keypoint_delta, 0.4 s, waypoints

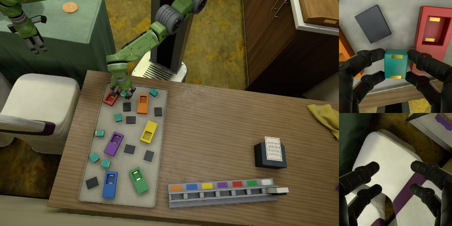R -526 785 628, 0 100 0, 48 0 -88, 42, tips 18 -29 147, 18 29 147, -18 29 147, -18 -29 147. L -143 925 478, -1 100 0, -93 -1 37, 27, tips 19 22 146, 18 -21 146, -18 -22 146, -18 22 146. Base. Camera 981, 9 92 37, 100 -10 0

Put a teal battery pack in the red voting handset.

R498501499499500505503500497t500500500i500501500m500501500r500499500 L431500484516501495487500502t500493498i500510497m500511497r500490497
